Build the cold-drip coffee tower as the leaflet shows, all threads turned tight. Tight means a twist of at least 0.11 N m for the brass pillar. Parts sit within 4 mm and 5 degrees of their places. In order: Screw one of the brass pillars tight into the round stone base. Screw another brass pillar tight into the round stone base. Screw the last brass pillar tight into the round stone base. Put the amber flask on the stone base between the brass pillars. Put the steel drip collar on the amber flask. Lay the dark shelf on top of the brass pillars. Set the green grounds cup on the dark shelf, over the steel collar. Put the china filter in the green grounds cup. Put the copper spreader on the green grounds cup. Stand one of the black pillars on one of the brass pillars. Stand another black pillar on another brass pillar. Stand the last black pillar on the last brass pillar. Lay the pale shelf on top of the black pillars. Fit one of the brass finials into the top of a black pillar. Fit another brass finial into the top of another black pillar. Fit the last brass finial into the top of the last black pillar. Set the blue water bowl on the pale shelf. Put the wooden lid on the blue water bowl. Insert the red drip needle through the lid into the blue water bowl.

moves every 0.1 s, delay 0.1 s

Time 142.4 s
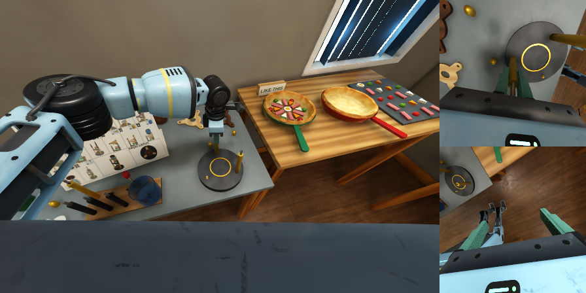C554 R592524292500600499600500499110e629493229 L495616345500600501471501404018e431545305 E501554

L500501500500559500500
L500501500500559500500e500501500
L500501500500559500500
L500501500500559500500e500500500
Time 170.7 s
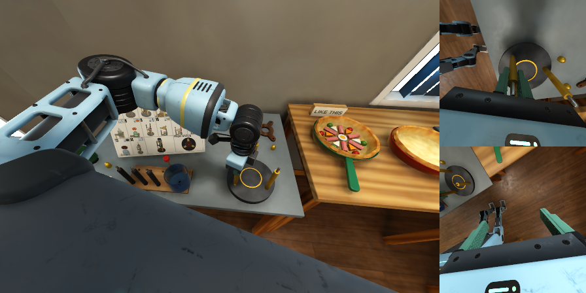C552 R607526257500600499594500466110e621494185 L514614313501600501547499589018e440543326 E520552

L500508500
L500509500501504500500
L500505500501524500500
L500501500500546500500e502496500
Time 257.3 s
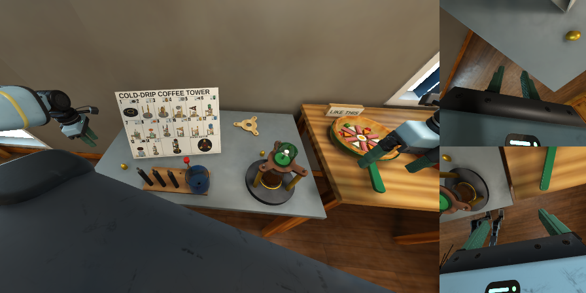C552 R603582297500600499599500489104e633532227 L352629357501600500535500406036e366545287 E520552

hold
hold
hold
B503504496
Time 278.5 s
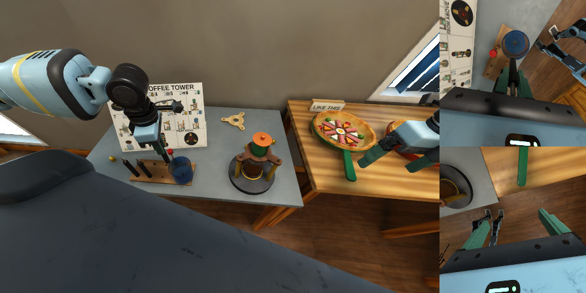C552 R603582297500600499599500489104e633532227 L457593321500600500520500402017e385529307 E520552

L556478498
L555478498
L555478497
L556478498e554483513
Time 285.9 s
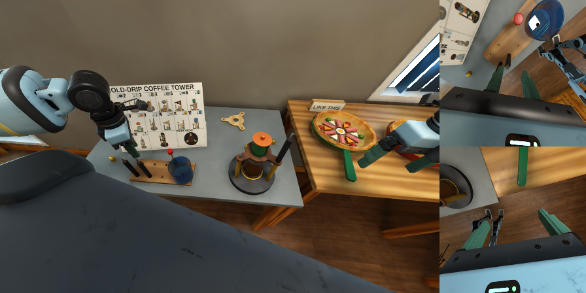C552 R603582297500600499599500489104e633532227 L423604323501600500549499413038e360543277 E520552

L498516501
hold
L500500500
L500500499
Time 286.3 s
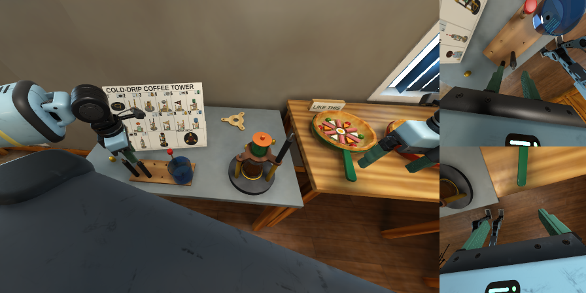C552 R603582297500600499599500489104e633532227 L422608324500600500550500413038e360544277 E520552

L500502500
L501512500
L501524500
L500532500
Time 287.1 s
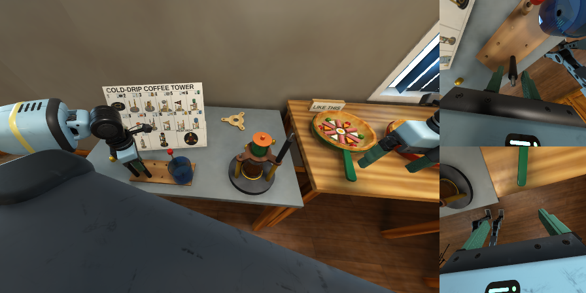C552 R603582297500600499599500489104e633532227 L422626323500600500550500413038e363545282 E520552

hold
hold
L500499499500500500477
hold
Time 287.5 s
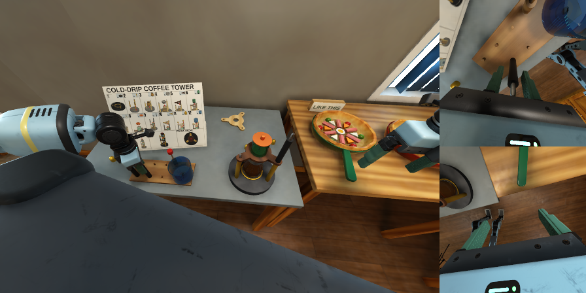C552 R603582297500600499599500489104e633532227 L422628323500600500549500413038e363545282 E520552

L500500500
hold
L500500500500500500496
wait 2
L500489500500500500505
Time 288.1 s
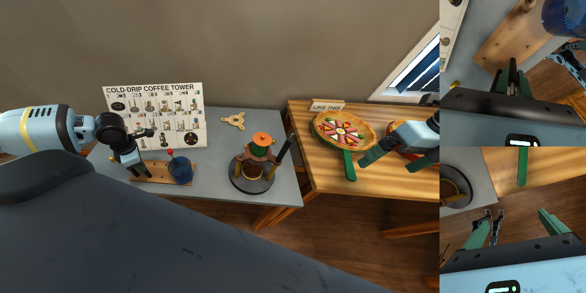C552 R603582297500600499599500489104e633532227 L422628323500600500549500413017e363545282 E520552

L501477501
L505470501
L511469502
L521467505500499500500
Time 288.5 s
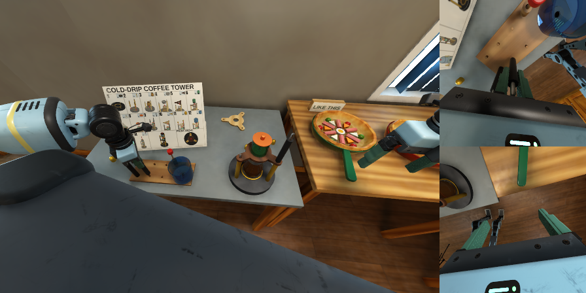C552 R603582297500600499599500489104e633532227 L424616324500600500550500413017e362544281 E520552

L532464507
L539461508500498500500
L543460509e527479536
L548465510500498500500e535474539
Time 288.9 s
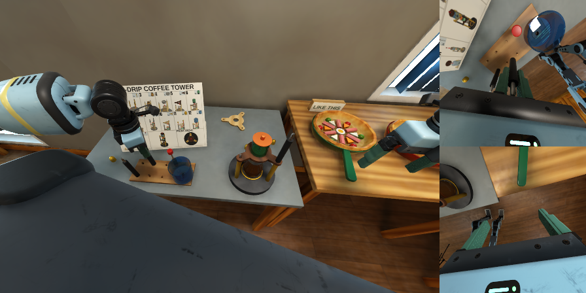C552 R603582297500600499599500489104e633532227 L440599327500600501552500414017e371537294 E520552

L552472511500497500500
L557479512
L559485512500498500500
L559487512500497500500
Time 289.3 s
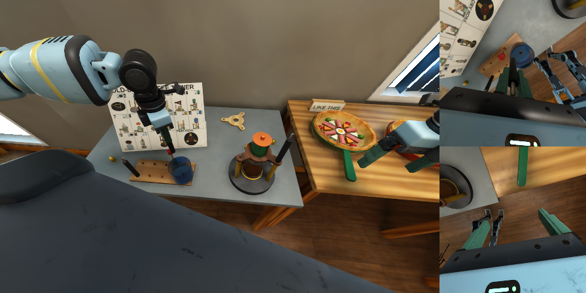C552 R603582297500600499599500489104e633532227 L465589333500600500555500416017e391528311 E520552

L559487512500497499500e553486525
L559487512500498499500e555485520
L559486512500498499500
L558487512500497500500
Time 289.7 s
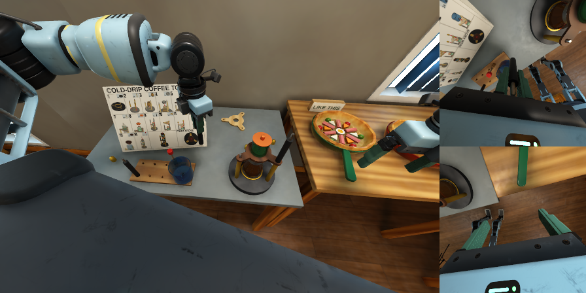C552 R603582298500600499599500489104e633532227 L488585338500600500558500418017e416523321 E520552

L558487512501497500500
L559487513501498499500
L559487512501498499500e561496499
L559487512501497500500e564495493
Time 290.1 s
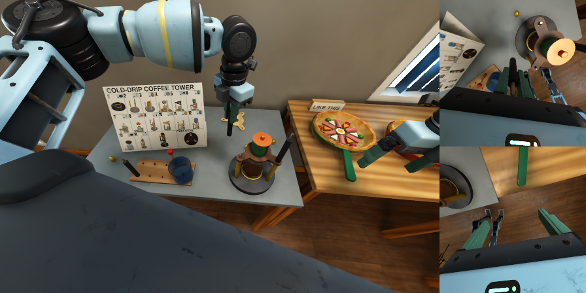C552 R603582298500600499599499489104e633532227 L513579343500600500561499421017e442521323 E520552

L555489512e561500489
L539500509500499500500e544505490
L521513505500499499500
L508514504
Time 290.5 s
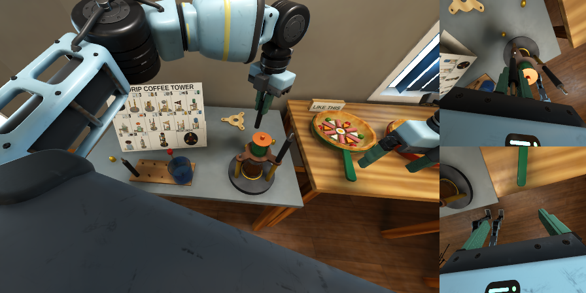C552 R603582298500600499599500489104e633532227 L534578347500600500563500423017e462523320 E520552

L501510502
L500507501
L500506500
hold
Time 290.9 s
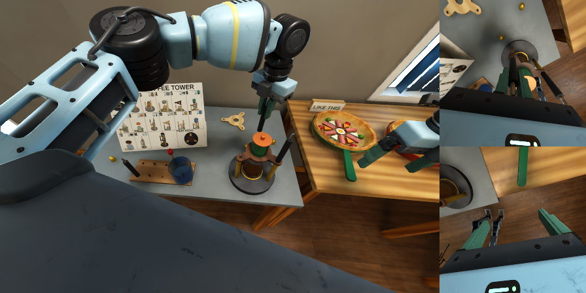C552 R603582297500600499599500489104e633532227 L535581348501600500563499423017e463525320 E520552

L499501500
hold
hold
L500501500
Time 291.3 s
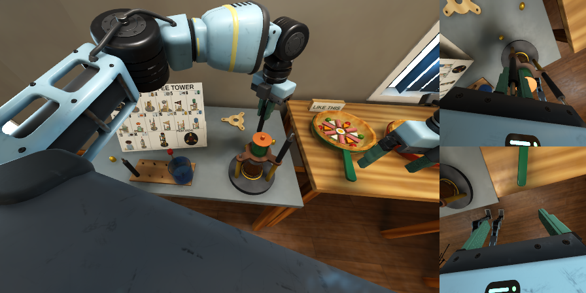C552 R603582297500600499599500489104e633532227 L535582348501600500563500423017e462525320 E520552

L500503500
L499504501
L499504501
L500504500
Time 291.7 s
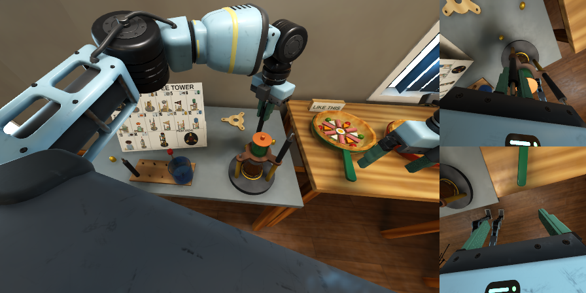C552 R603582297500600499599500489104e633532227 L535583348501600500563499423017e462526320 E520552

L500505499
L500506500
L500507500
L500507500
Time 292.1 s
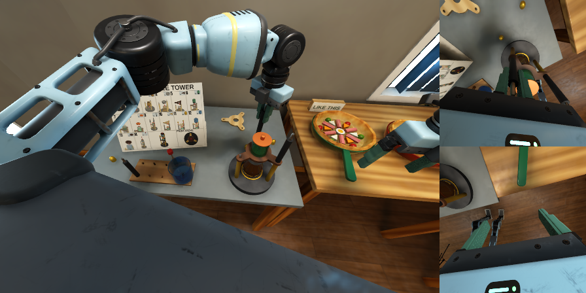C552 R603582297500600499599500489104e633532227 L535586348501600500563499423017e462527321 E520552

L500507500
hold
hold
hold
L500501500500500500511
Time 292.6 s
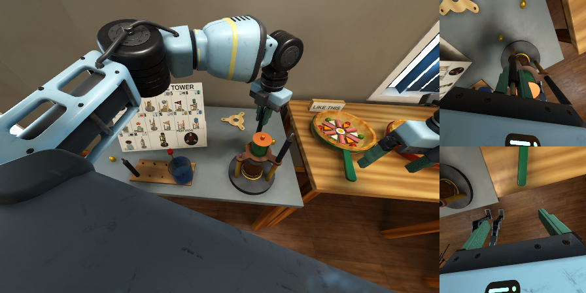C552 R603582297500600499599500489104e633532227 L535588348501600500563500423017e462528321 E520552

hold
hold
hold
hold
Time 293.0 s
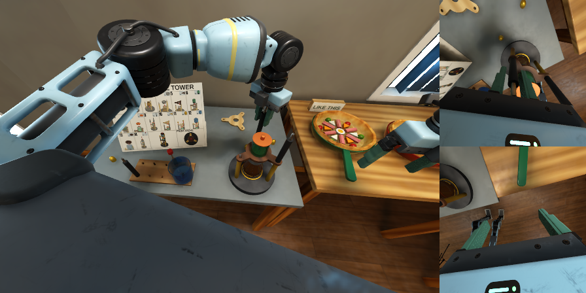C552 R603582297500600499599500489104e633532227 L535588348501600500563500423028e462528321 E520552

hold
hold
hold
hold
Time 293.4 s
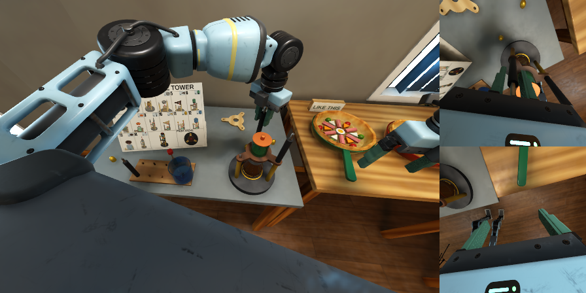C552 R603582297500600499599500489104e633532227 L535588348501600500563500423028e462528321 E520552

hold
hold
L500487500
L500473500
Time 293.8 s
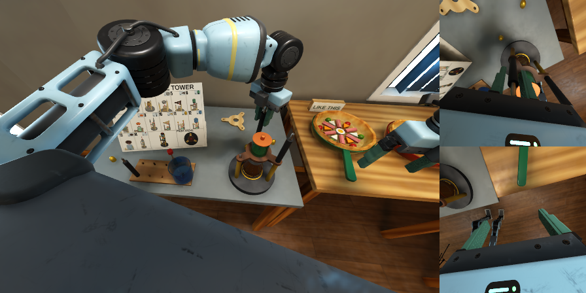C552 R603582297500600499599500489104e633532227 L535586348501600500563500423028e462527320 E520552

L500463500
L499461500e503478494
L493462500
L483469500
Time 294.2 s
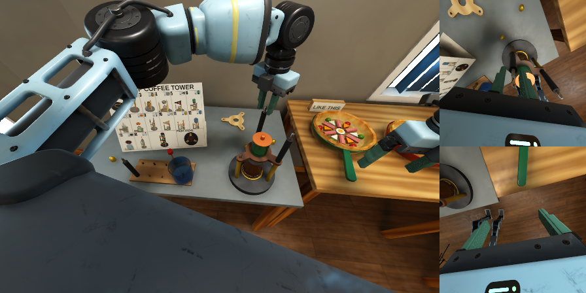C552 R603582297500600499599500489104e633532227 L534571348501600500563500423028e462519318 E520552

L464487501
L449507501500499500510
L441516500e439501509
L441516499
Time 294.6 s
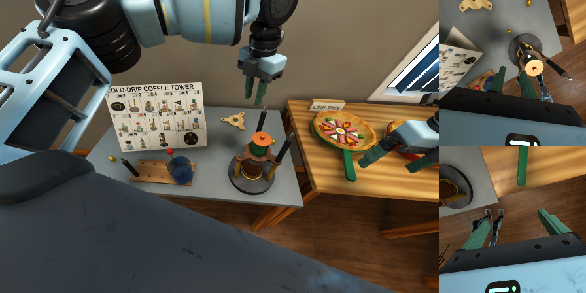C552 R603582297500600499599500489104e633532227 L517568348501600501564500423038e441517322 E520552

L442515497
L442518495
L442517494e445509492
L442516494500499501500e446507487
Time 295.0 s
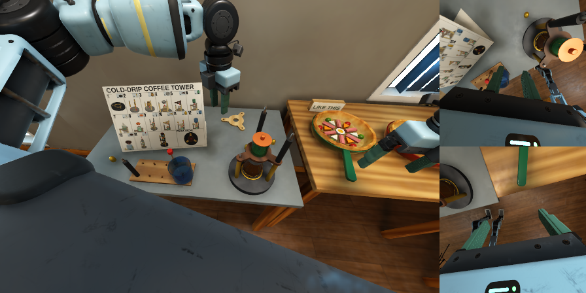C552 R603582297500600499599500489104e633532227 L491575346501600501564500423038e415521320 E520552

L443515493e448511484
L442517491e448514480
L443517489e450514476
L444516488e452515472
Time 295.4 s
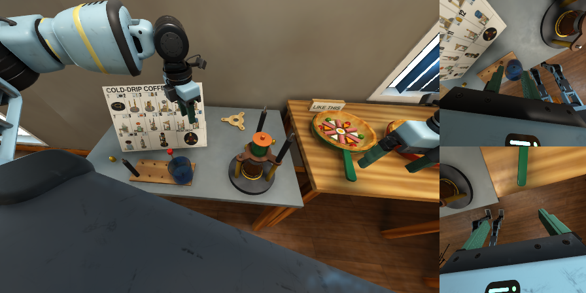C552 R603582298500600499599500489104e633532227 L463584342501600501565500424038e392526311 E520552

L444516487e455518469
L444516486e456519464
L445516485499499500500e459520460
L444516483
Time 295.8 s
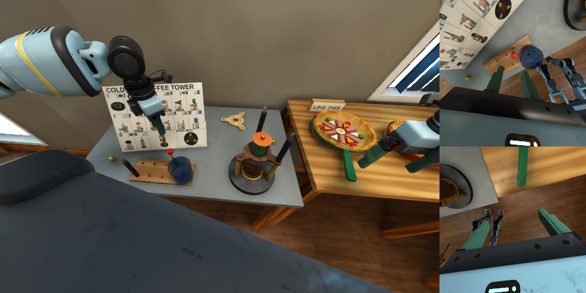C552 R603582297500600499599500489104e633532227 L441590336501600501565500424038e372535295 E520552

L445516482500499501500
L447517481
L451519482
L458522485
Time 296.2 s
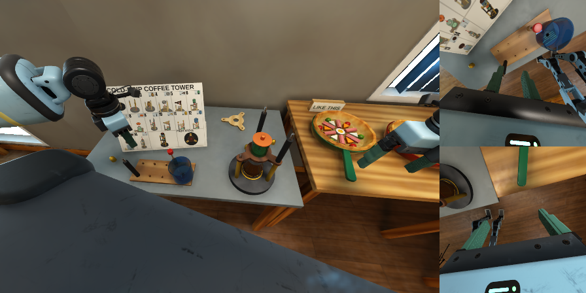C552 R603582298500600499599500489104e633532227 L415599327500600501566500425038e359544274 E520552

L474524491e492512474
L491524497e497507491
L499515500
hold
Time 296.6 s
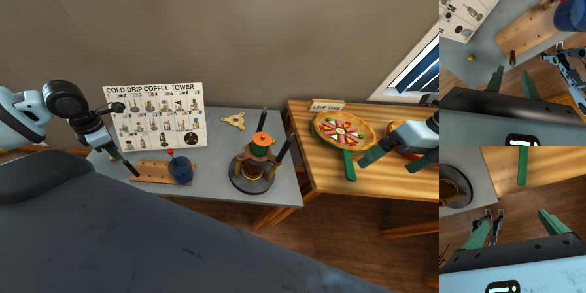C552 R603582297500600499599500489104e633532227 L408607324500600500566500424038e357547267 E520552

hold
hold
L500512501
L501525501
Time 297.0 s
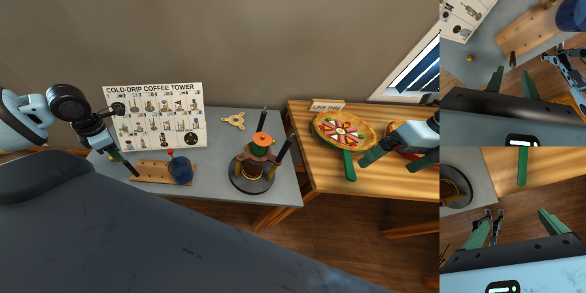C552 R603582297500600499599500489104e633532227 L408608324500600501566501425038e357547267 E520552

L500533500
L500534500
L500531500
L500526500
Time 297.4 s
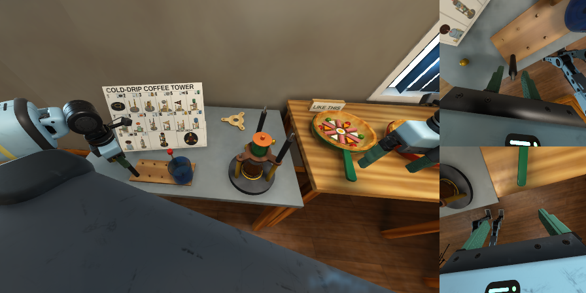C552 R603582297500600499599500489104e633532227 L408624324500600500566500425038e358546271 E520552

L500516500
hold
hold
L500499500500500500477
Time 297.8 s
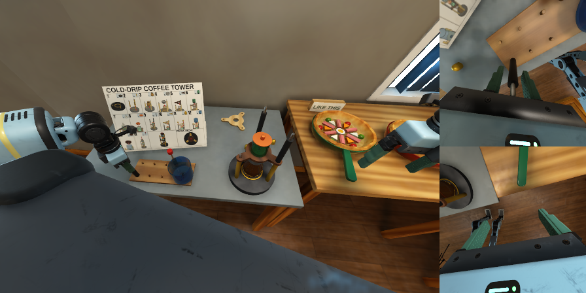C552 R603582297500600499599500489104e633532227 L408628324500600501566501425038e358546272 E520552

hold
L500500500
hold
L500500500500500500496
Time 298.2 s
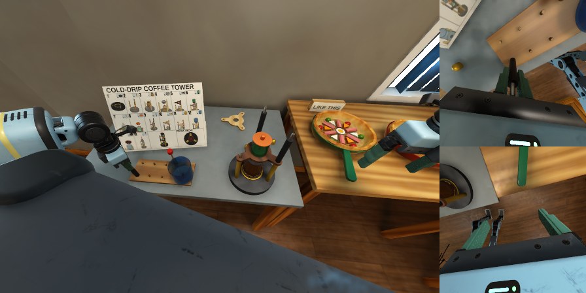C552 R603582297500600499599500489104e633532227 L408628324500600501566501425017e358546272 E520552

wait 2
L500489500500500500505
L501477501
L506472505
L513474512
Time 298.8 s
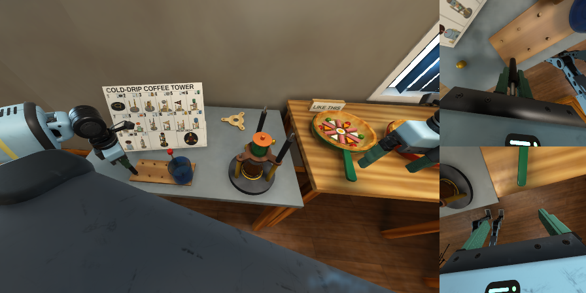C552 R603582297500600499599500489104e633532227 L409620325500600501566501425017e358546271 E520552

L523479523
L532483533
L539484538e528484550
L542484540e534481550
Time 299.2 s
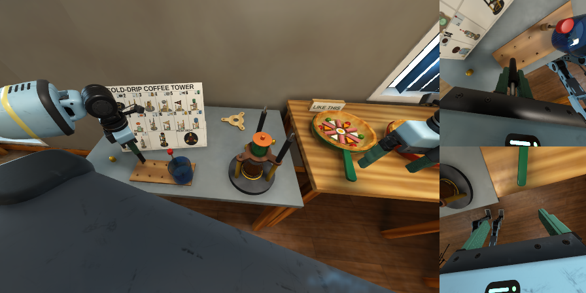C552 R603582297500600499599500489104e633532227 L422612338500600500566500425017e366541288 E520552

L544482539e537481546
L546482535e539486541
L550479529e542484537
L553479522
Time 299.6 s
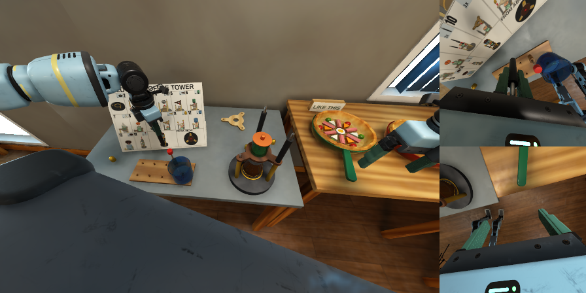C552 R603582297500600499599500489104e633532227 L442604354500600500566500425017e383534307 E520552

L555478516
L555479510
L555477501
L554478490e538484514
